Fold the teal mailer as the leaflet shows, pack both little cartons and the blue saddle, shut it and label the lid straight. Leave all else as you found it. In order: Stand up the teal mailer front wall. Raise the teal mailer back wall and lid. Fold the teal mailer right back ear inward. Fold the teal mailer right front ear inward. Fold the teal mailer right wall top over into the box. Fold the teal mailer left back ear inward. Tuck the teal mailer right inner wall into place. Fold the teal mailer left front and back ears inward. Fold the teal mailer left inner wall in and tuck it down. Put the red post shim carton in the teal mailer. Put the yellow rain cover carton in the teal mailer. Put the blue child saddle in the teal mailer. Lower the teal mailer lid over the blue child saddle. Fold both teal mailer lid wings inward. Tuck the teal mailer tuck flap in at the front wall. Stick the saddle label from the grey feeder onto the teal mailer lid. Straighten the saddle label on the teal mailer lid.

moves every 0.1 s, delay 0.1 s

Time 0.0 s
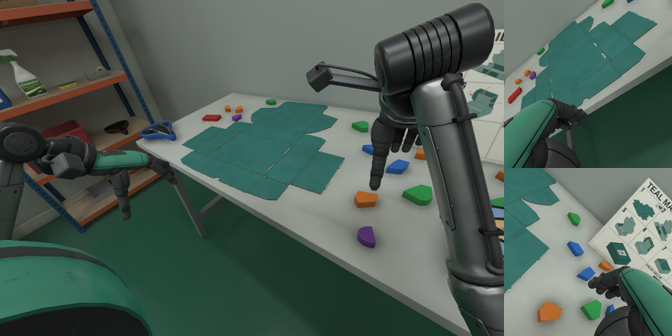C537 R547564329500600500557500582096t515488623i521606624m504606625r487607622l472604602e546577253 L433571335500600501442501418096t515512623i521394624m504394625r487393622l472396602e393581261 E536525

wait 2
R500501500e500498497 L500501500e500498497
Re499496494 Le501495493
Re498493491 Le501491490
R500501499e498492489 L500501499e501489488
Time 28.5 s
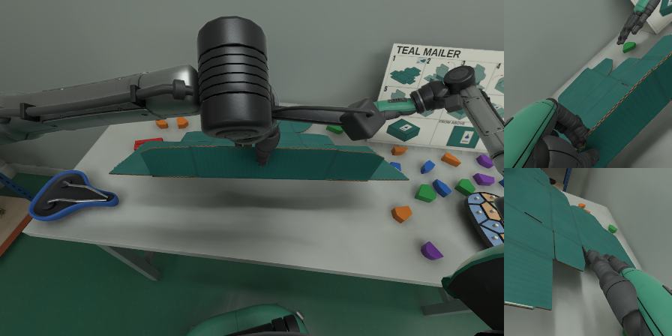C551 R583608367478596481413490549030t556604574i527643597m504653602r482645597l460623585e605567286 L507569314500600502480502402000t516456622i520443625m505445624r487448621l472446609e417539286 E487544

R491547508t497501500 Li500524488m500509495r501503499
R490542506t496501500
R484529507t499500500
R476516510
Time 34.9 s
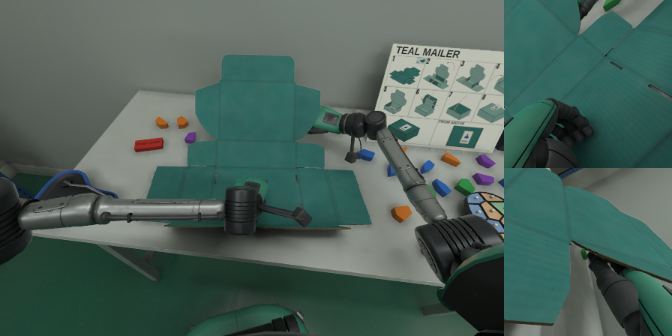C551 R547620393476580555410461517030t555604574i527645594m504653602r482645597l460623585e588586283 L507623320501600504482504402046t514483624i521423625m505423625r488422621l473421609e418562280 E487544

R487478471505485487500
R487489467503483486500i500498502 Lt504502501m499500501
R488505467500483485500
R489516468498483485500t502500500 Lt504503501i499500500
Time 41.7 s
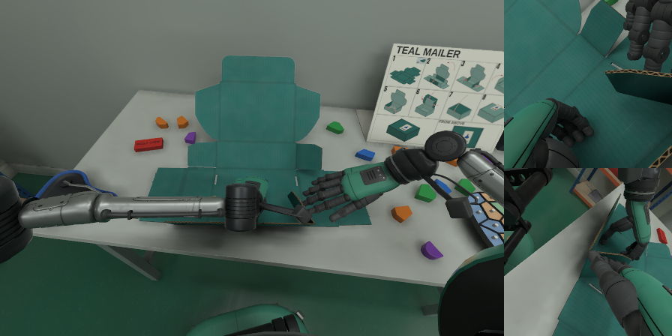C551 R559613313507600500400507499027t556604575i526641600m504651604r481644597l460623585e620567244 L507623320501600502481502402046t515483625i521423625m504422625r488422621l473421609e418562280 E487544

R530498513i501503496
R538498517500502503500i500503497l500500499 Lt505506501
R538497518500502502500m501503496
R526498512500502501500i500503496
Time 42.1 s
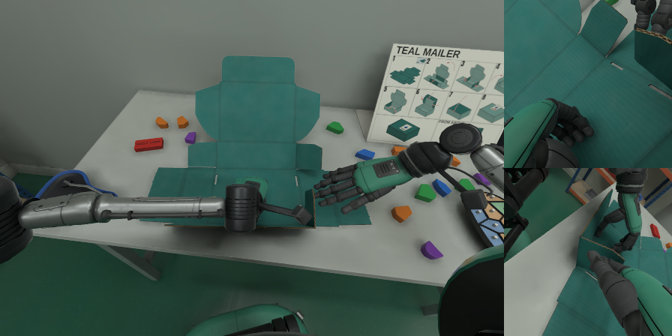C551 R569612318504600500400504502028t556604575i527642599m503652605r482644597l460623586e619568244 L507623320501600502481502402046t515483624i521423625m504422625r488422621l473421609e418562280 E487544

hold
Ri500500499m500502498
Ri500499501l500500501
Rm500502497
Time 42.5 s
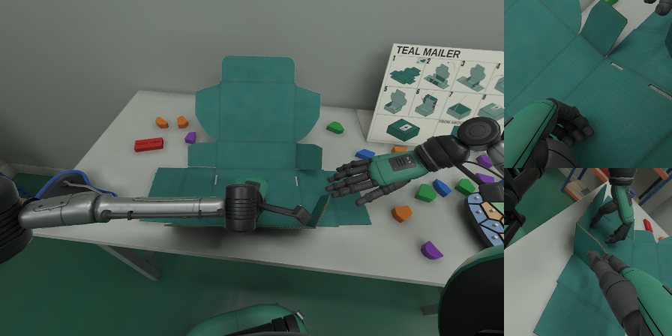C551 R575611320503600501400503504030t556604575i527644596m504653603r482644597l460623584e619568244 L507623320501600502481502402046t515484624i521423625m504422625r488422621l473421609e418562280 E487544

Rm500502497
R501501502m500500499 Lt505505501
R501501503m500499501l500500499
hold
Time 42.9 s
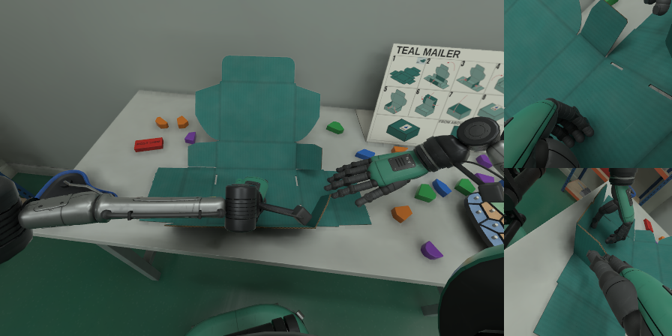C551 R575611321504600501400504504030t556604575i526643597m504655600r482644597l460623585e619568244 L507623320501600502481502402046t515483624i521423625m504422625r488422621l473421609e418562280 E487544

Rl500500499
hold
hold
R507501499 L499498497t501502501r500503500l500502500
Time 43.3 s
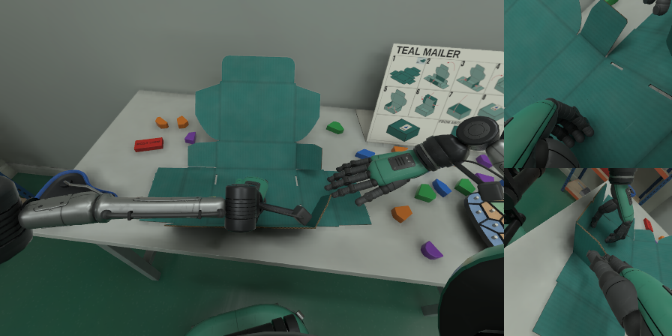C551 R575611321504600501400504504030t556604575i526643597m504654602r482644597l460623585e619568244 L507623320501600502481502402046t515483624i521423625m504422625r488422621l473421609e418562280 E487544

R514500498 L499482497t501493500i500505500m500502500r500505500l500505500
R518499497499501500500 L500466501t500479496i500511498m500506499e497486505
R518498496 L501460500t500474493i500514497m500508498r500505500l500504500e497481506
R517499495500501500500 L501460499t499502500i500501500m500501500r500502500l500501500e498482506
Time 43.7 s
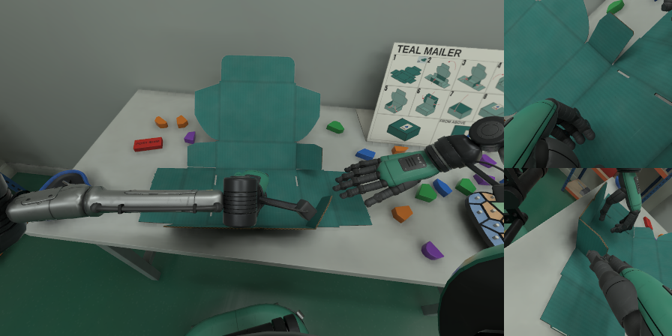C551 R581611319504600500400504504030t556604575i526643597m504654602r482644597l460623585e619568242 L507614319501600503482503402026t517470623i521431624m504427625r488427621l472425609e417559280 E487544

R517499496 L500463495501500500500t498509503i500498502m500503501r500503500l500503500e498484504
R517500496500501500500 L499473480505500500500e497491502
R517499497 L499484463509500501500m500504500r500502500l500503500e498498500
R517499496 L499498452511501501500t501495499i500504499m500501500e502506499
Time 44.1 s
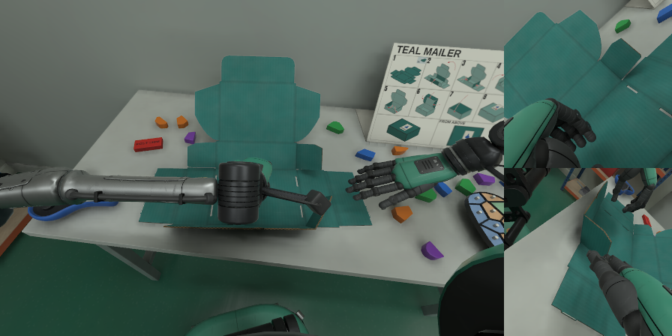C551 R588610318503600500400503506030t556604575i526643597m504654602r482644597l460623585e619569239 L507601314501600508482508402029t515474624i521432626m504430625r488430621l472428609e416553282 E487544

R517498496500501500500 L499506454512501500500t500498500i500503500m500501500r500502500l500502500e506510498
R517500496 L499517472508500500500t500496499i500503499r500503500l500503500e506512498
R517499497500501499500 L500525494t501487496i500507498m500504499r500505500l500504500e504511498
R517499497499501499500 L500531509t500498500i500502500m500504500e501510497
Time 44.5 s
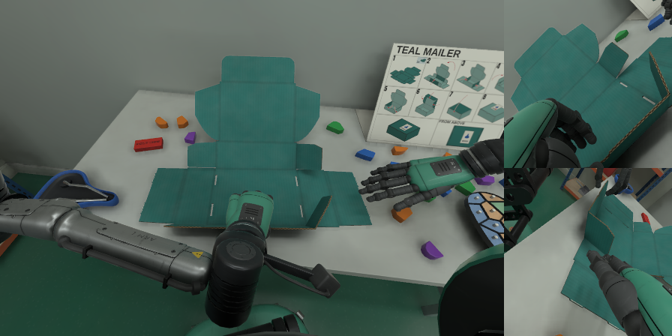C551 R594610317503600500400503506030t556604575i526643597m504654602r482644597l460623585e618569237 L506603300501598522481522404023t515472624i521435625m504432625r488433621l472431610e417557282 E487544

R517499497 L500530513t500501502i500501501m500504501r500505500l500505500e500508496
R517499496500501500500 L499519510t499508503i500501502m500503501
R517499496 Lt500505501i500503500m500505500r500505500l500505500
R517500496500501500500 L500500501i500505500m500506500l500504500
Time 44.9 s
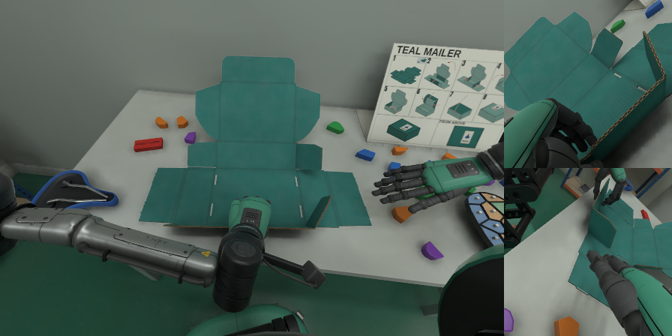C551 R602610315503600500400503508030t556604575i526643597m504654602r482644597l460623585e618569236 L506614304500598522481521404017t515469624i521438626m504436626r488438621l472436610e417560280 E487544

R517501496 L500499502t500494499i500503499m500501500r500505500l500505500
R516503496 L500499502t502480495i500508497m500502498
R515506497 L500497502t500495500i500504500m500505500r500504500l501505500
R513510497500501499500 L500490502499501500500t500504501m500504500r500505500l501505500
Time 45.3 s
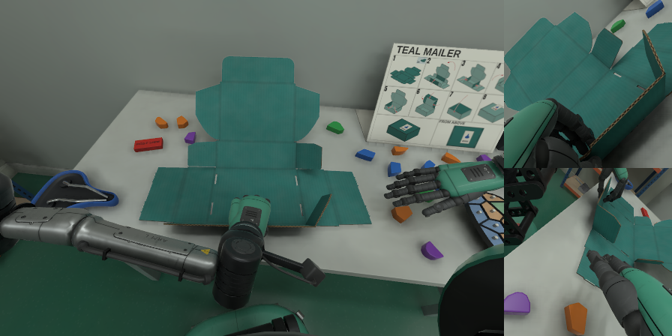C551 R609610314503600500400503509030t556604575i526643597m504654602r482644597l460623585e618569235 L506614305500598521481521404004t516462623i521445624m504441624r488444622l472442610e417560280 E487544

R510513498 L500483502497501500500i500496501m500504501
R506515498e500499498 L501479502496500500500m500505500
R503516499500500500500e500500499 L501479502496500500500t500497500i500502500m500501500
R501517499e500501501 L501479503497501500500t501481494i499512497m501503498
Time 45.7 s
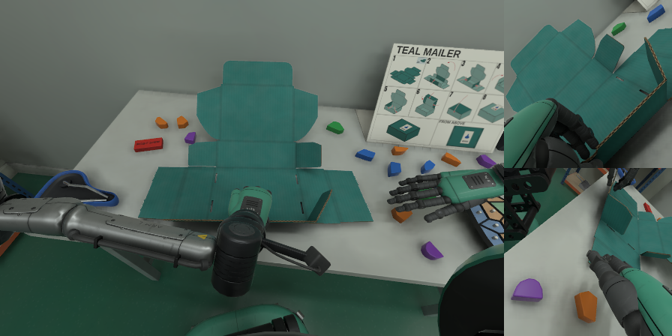C551 R613616313504600500401504509030t556604575i526643597m504654602r482644597l460623585e618569235 L506607306500598517481517403009t515468624i521442626m504448625r488449622l473447610e416557281 E487544

R501516500 L500480503497501500500t503467486i499520492m501506496
R501510500 L500487501t505465481i498521490m501509495r500503500l500503500
L500495500i497522489
Lt502468482i495523489m500508496r500503500
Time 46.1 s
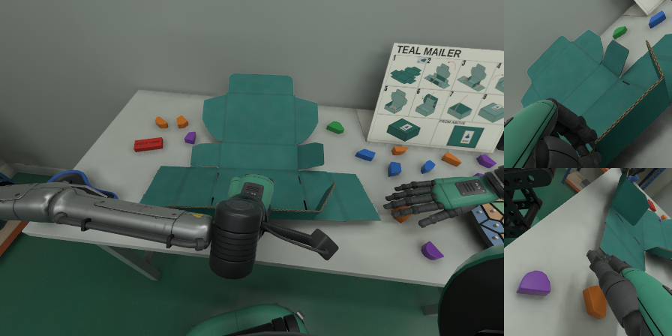C551 R614621313503600500401503510030t556604575i526643597m504654602r482644597l460623585e618569234 L506600306500599514480514403000t517460623i524446625m505449624r488450622l473449610e415554282 E487544

Li496523488m500509495r501506497
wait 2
R499499499
hold
L500500499499500501500
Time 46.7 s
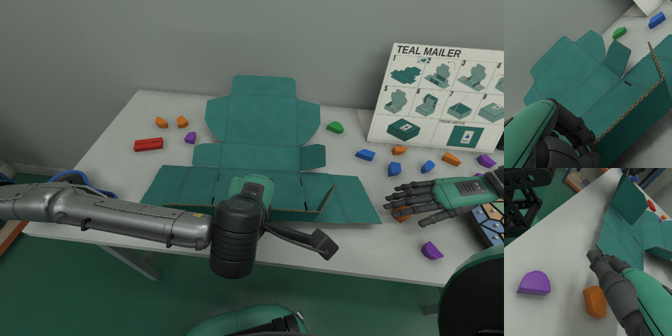C551 R613621313503600500401503510030t556604575i526643597m504654602r482644597l460623585e618569234 L507600306501599515480514403000t516460623i522447625m505449624r487452621l473450610e415554282 E487544

hold
L500500500
hold
R498506499
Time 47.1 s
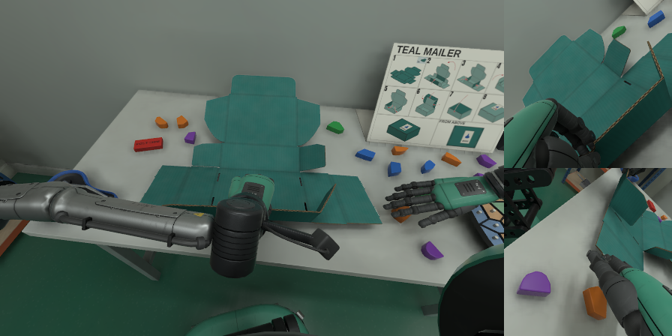C551 R613621312503600500401503510030t556604575i526643597m504654602r482644597l460623585e618570234 L507600306500599514480514403000t516460623i522447625m505449624r487452621l473450610e416554282 E487544

R496519499
R491524499
R484517499
R478508500
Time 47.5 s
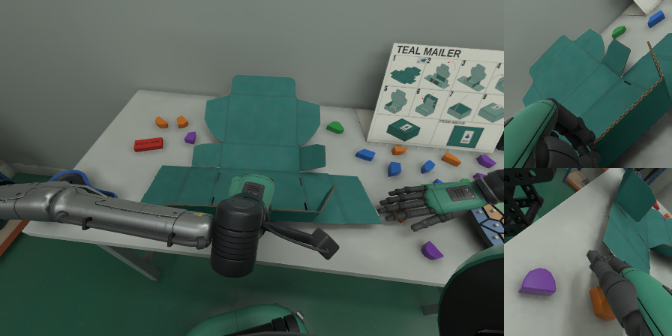C551 R612627312504600500401504509030t556604575i526643597m504654602r482644597l460623585e617571234 L507601306500599514480514403000t516460623i522447625m505449624r487452621l473450610e416554282 E487544

R475503501
R479500501500500501500 L500506497503500500500
R486498502500500503500 L501516493508500500500
R492498502501500504500m502504496 L502523489512500499500e506512499
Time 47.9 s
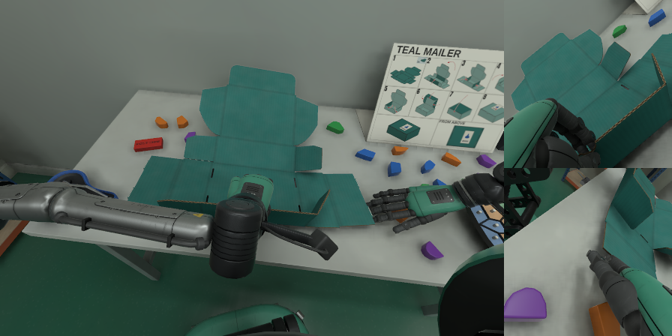C551 R603630312504600500401504510028t556604575i526643597m502650606r482644597l460623585e615573233 L506601306499599515480515403000t516460623i522447625m505449623r488452621l473450610e416554282 E487544

R495498502501500503500m502504495 L502526488513500499500e508513499
R497497502500501503500 L500525490511500499500e507513498
R496496503500501503500m501502497 L500521494507500500500t503469483i497524487m500508496
R492490504501500505500 L499517497t504467482i497521490
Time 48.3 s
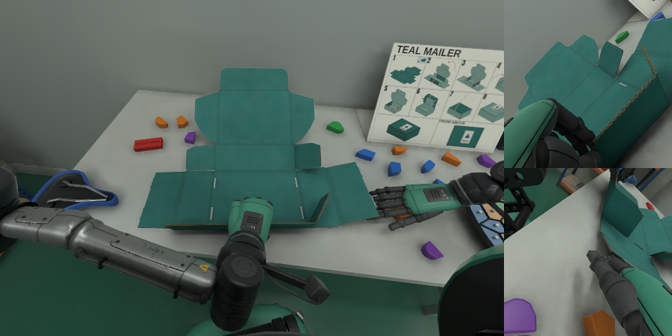C551 R600629313499600500401499511029t556604575i526643597m505653602r482644597l460623585e615574233 L507610303500595530480529406000t517460622i522447625m505450624r488453621l473450610e418559281 E487544

R484478508501498507500 L499516501
R478469511501498509500m500501499
R475466511500497509500 Lt503464480r500501500
R472468510501497508500m500501500e503498511 L498505501499500501500
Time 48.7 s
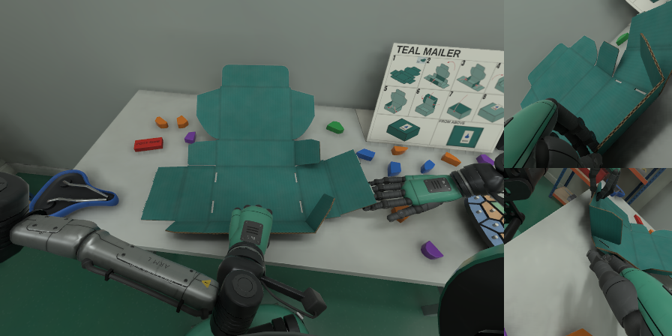C551 R594621316489599501401489510030t556604575i526643597m505654601r482644597l460623585e614575235 L507614302501594535480534408000t518462624i522448625m505450623r488455620l473450610e419561281 E487544

R468473510501498507500
R464478511500498506500m499501499
R462481512500498506500m499501499
R469485509500498504500m498500499
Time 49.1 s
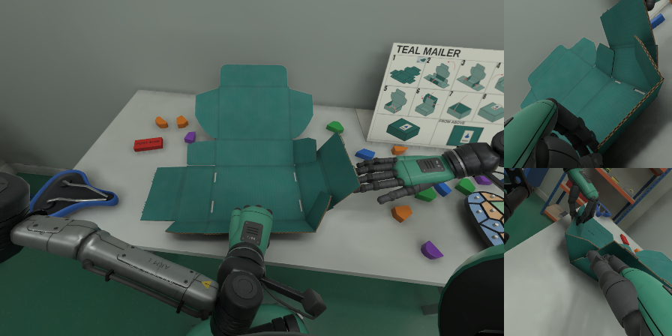C551 R580609320480598501402480506029t556604575i526643597m506653603r482644597l460623585e615574240 L507614302500593536480535408000t518462623i522448625m505449623r488455620l473450610e419561281 E487544

R484493504500499502500
R496498502
R500500501m499503496
Rm499503497
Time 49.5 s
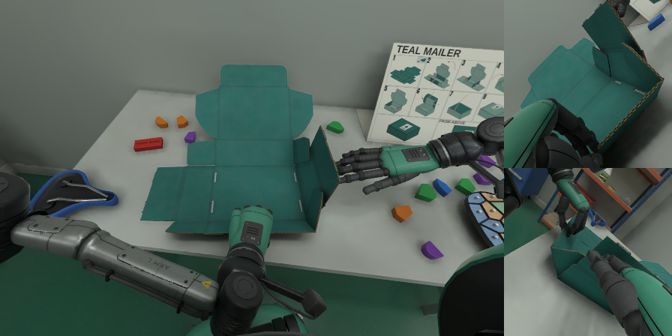C551 R572605322476597501403476504029t556604575i526643597m505652603r482644597l460623585e615575244 L507614302501593536480535409000t518462623i522448625m505449623r488455620l473450610e419561281 E487544

hold
Rm499502498
R499501501m499502497
Rm500502497
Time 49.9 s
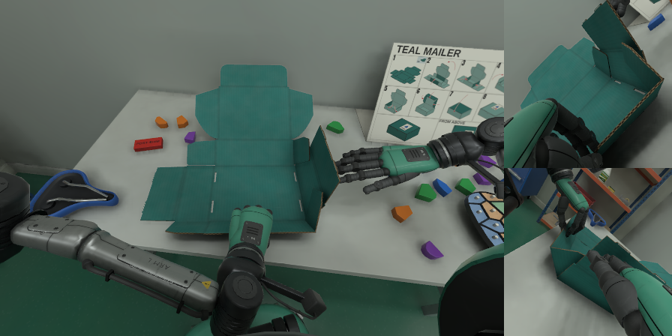C551 R572605322476597501403476504029t556604575i526643597m504653602r482644597l460623585e615575244 L507614302501593536480535408000t518462623i522448625m505449623r488455620l473450610e419561281 E487544

hold
R500500501m500501499
Lt501464479
Rm500499502
Rt510492504i499496505m500497504
Rt522467520i497485515m500488511r501495506l501499502
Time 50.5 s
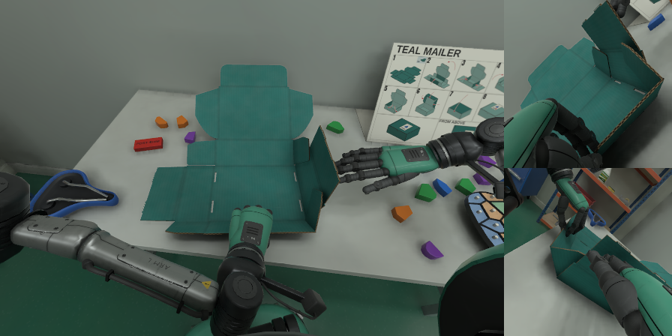C551 R572606323476597501403476504030t556604575i526643597m504654601r482644597l460623585e615575244 L507614302501593536480535409000t518462623i522448625m505449623r488455620l473450610e419561281 E487544

Rt513438538i496476520m500475517r502488511l503497505
Rt479417543i496470520m500464517r504473519l506491511
Rt441417529m500472510r504470517l509484515
R499500501500500500500t447447511i499487506m500480505r503479510l507489510
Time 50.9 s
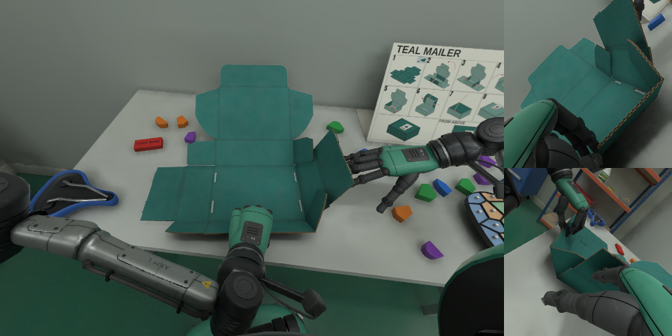C551 R572605323476597501403476504073t560529620i522614621m504620622r485623614l465616593e615575244 L507614302501593536480535409000t518462623i522448625m505449623r488455620l473450610e419561281 E487544

Rt469473498m500489502r501489505
Rt489490497m500492501l502496503
R500500500r500498501
R497498502500500502500t498500500i500498501m499496501r500497500l501498501 L499503503496500501500
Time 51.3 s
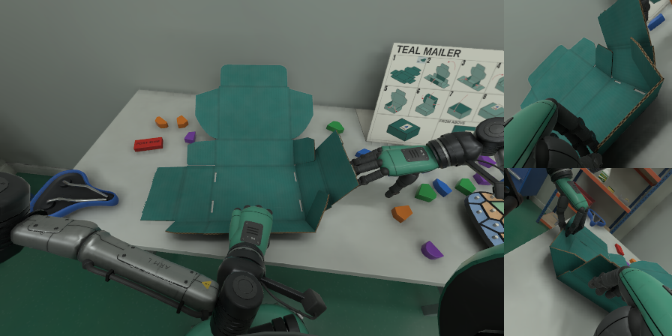C551 R572605323476597501403476504096t516489623i521606624m504603625r487607622l471604602e615575244 L507614302501593536480535409000t518462623i522448625m505449623r488455620l473450610e419561281 E487544

R487494506500498508500 L499500508489499501500
R477491511500497513500t500503501i500497501m500497500r500497500l501498501 L499497513483498500500
R472490514500497515500 L499496516481498500500e493489501
R472490514500497515500t500503501i500497501m500501499r500497500 L499496516480498500500e496489502
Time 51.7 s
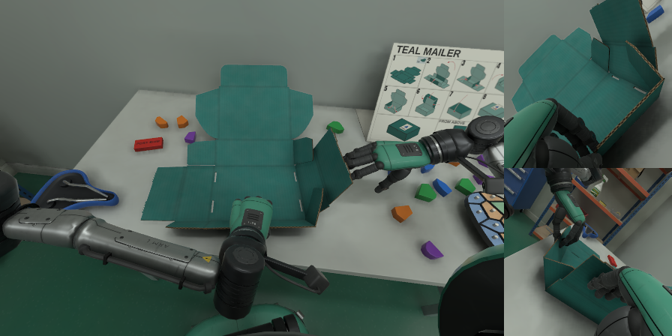C551 R565603326464593500407464502095t515490624i521603625m504598626r487604622l472602603e614577247 L507612304500598522482522404000t517462623i522448625m505450623r488455620l473450610e418560281 E487544

R472490513501497516500i500499500l500499501 L500496516480498501500e498491503
R472492511501497515500t500503500i500498499m500501499r500497500l499500500 L500496515480498500500e500493503
R474497507500498513500t500506501m500498500l500497501 L500499513481499500500
R476501503500499512500t500516503i499497501m500495501r500497500l500497502 L500503512481500500500
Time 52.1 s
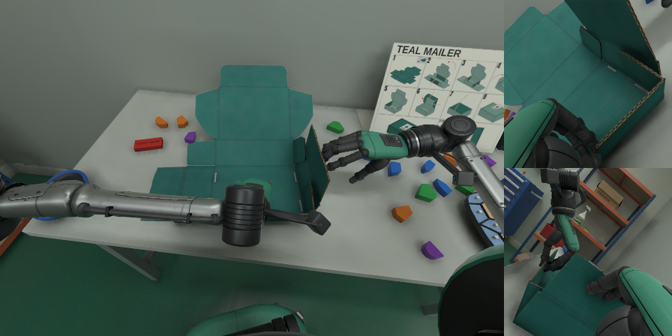C551 R553599330445583498417445498088t515494625i521596627m504599625r487600622l472601604e609581253 L507610309500600496484496401000t517461623i522448625m505450624r488454621l473450610e417556282 E487544

R477504501500500511500t500530502i499491501m500491500 L500506512481500499500
R478506500500500509500t501528500i499490501m500491500r500497500l499500500 L500508511483500499500t502464479i497519491
R477510500t501528496i500487500m500491499l500499500 L500508506489500500500
R475514500t501513497i500492499r500497500l500498501 L500508502t504465481i497519490r501502499
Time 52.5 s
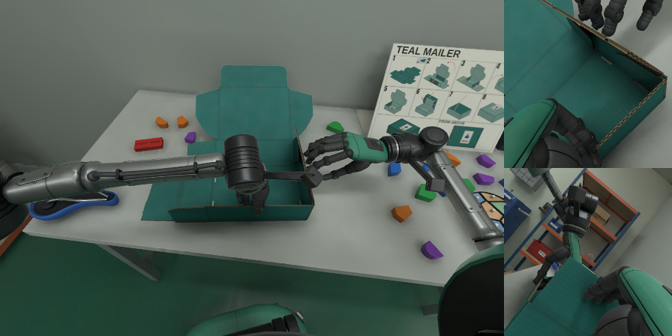C551 R544600331434575498425434497053t516521627i520587628m504590625r488598622l472598606e604587255 L507610313501597475484475404000t517462623i522449625m505451623r488455620l473450610e419556283 E487544

R477516501t499483498i501499496m500495500r500486500l501488503
R481516501t499477500i501502496r500488500l501489503
R486514500500500498500t499472500i501510497m500504501r500498500l501497501
R490510501t499479499i501514498m500508500r500506500l500506499
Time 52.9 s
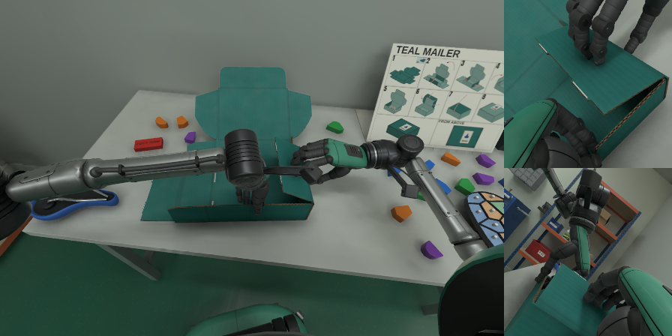C551 R535605330433574498426433497048t516519624i521581625m504583625r488586622l473587609e600590255 L507610314501596472485472405000t517462623i522449625m505451623r489455620l473450610e419556283 E487544

R495505501500501498500t500484499i500508501m500510501
Rt500496500i499502501m500507500
Rt500503500m500504500
hold
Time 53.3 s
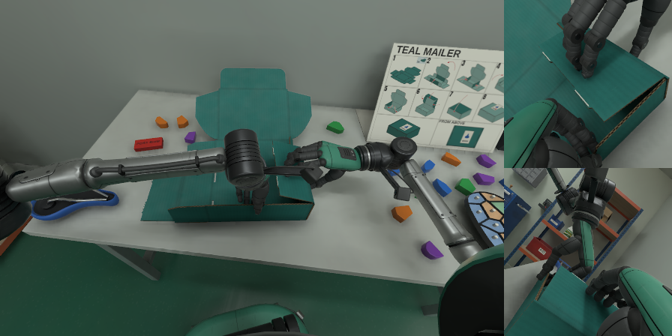C551 R532607330434575499425434498081t515497624i521593625m504593625r487591622l473593608e599591255 L507610314501596472484472405000t517462623i522449625m505451623r489455620l473450610e419556283 E487544

Ri500499501
Rm500500501 L500506498501501500500t501479491i498510495m500503498r500501500
Rm500499501 L500504497506500500500t500498500i500501500m500501500r500501500
Ri500498500m500498500 L500501496510500500500t500501500i500499500m500499500r500499500l500499500
Rm500497500 L500499496512500500500t500501500i501498500m500498500r500498500l500498500
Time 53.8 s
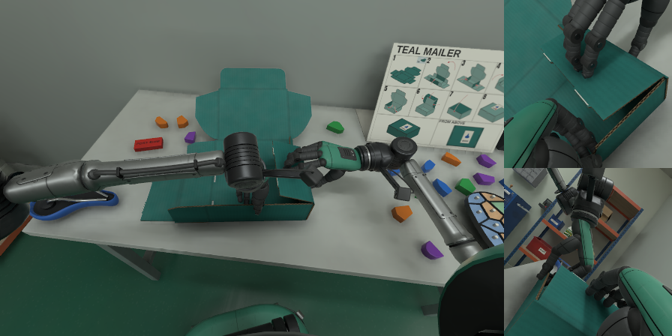C551 R533607330434575498425434498077t515502624i521592626m504595625r487591622l473593608e599591255 L507610314501597476484476404000t517464624i521449625m505451623r488455620l473450610e418556283 E487544

L500497498511500500500t500499499i501500500m500499500r500499500l500499500
Rm500496500 Lt500499499i500499500m500498500r500498500l500499500e500496501
L500498500t500505499i500493500m500492501r500492500l500492500
Ri501498500m500495500 Lt499510500i500487500m500486502r500483502l499484500
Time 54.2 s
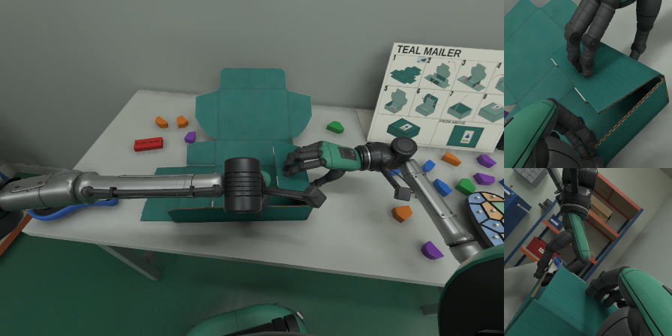C551 R533607330434575498425434498076t515502624i521592625m504594625r487591622l473593608e599591255 L507610313501599489484490402002t517466624i522447625m505450623r489454620l473449610e417555282 E487544

Lt498510500i500489500m499488502r500487501l500485500
Lt498506501i499493501m499492502r499490501
Rm500495500 Lt499499501r499494500
Lr499495500
